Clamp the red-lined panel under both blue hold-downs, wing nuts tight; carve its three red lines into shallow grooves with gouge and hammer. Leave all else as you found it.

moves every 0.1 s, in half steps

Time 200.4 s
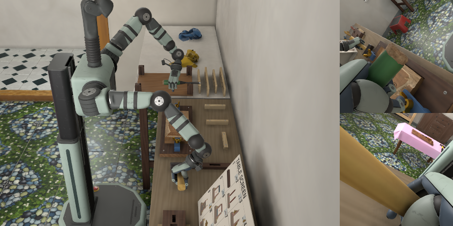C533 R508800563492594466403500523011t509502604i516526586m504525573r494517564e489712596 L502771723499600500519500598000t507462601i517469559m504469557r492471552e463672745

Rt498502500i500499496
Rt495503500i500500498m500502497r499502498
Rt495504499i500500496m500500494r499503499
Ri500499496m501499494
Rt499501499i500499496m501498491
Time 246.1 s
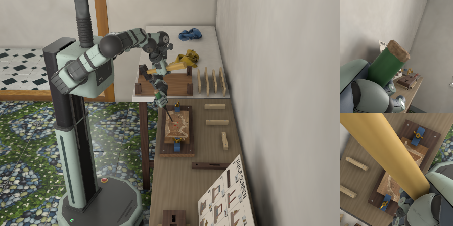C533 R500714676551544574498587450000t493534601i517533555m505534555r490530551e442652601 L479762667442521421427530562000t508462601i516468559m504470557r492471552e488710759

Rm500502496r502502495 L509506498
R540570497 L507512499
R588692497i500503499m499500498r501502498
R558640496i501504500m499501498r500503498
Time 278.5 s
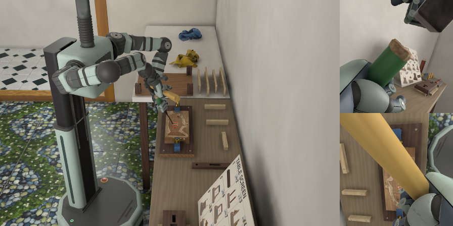C533 R503730650578530555476595481000t493532601i516532554m505534555r492531551e441668577 L482764657459523412416528546000t508462601i516468559m504470556r492471551e490716754

R465426494497500500500 L495494497496500498500
R461420492497500500500 L493494498496500498500
R475456496 L493500498
R525558504 L497506497
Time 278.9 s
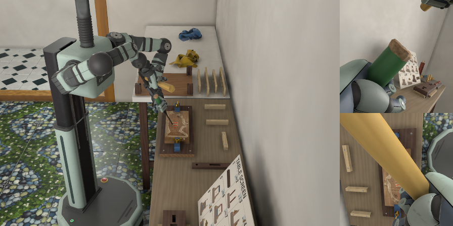C533 R497719649579530554479595479000t493532602i516532554m505534554r492531550e435660577 L481764657460522411416530545000t508462601i516468559m504470556r492471551e490718753

R591690518e600628531
R567648510i501504500m500500499r500501499 L503504497500500500500
R465426491i502505501m500501498r499502499
R415314479i502505502r499504500 L494496500
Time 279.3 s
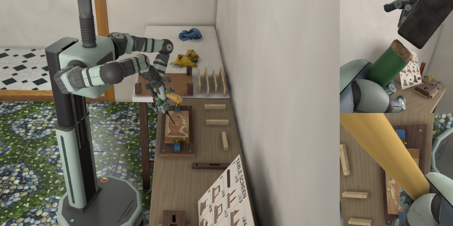C533 R504726650579530554478595479000t493532602i518534556m505533555r491531553e443669578 L484765656460522411416530545000t508462601i516468559m504470556r492471551e490718752

R436376488m499502496 L492488500
R482466492i501502498r500502496 L499490499
Ri500500495m499501495r500501494 L510504496
R544572504 L509510498
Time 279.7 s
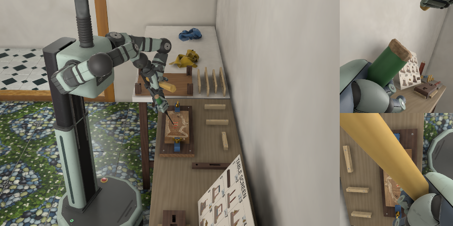C533 R500719649579530554478595479000t493533601i518535557m504533555r491531551e435660577 L483764656460521411416530545000t508462601i516468559m505470556r492471551e490717752

R591692518e597628531 L501504499
R557642513i499501496m501501499r500501498e570600521
R458422492501500501500i498501495m502501499r501502497e463456482 L499502501499500501500
R413314481i498500494m502502499e413386468 L496498501
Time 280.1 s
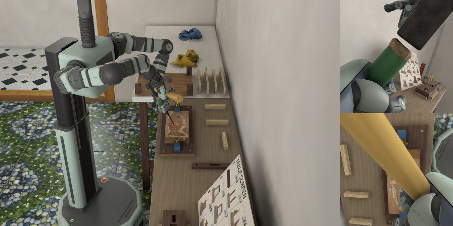C533 R504726649579529554478595480000t493532602i516534555m505533555r492531552e443670578 L484764656460521411416530545000t508462601i517468559m505470556r492471551e490717752

R441382488i499501494m502503498 L496494501
R486466494500500503500i500501494m501502497r501501494 L504492499
Ri501501495m500502496r500501494 L511504498
R539570505 L507510499
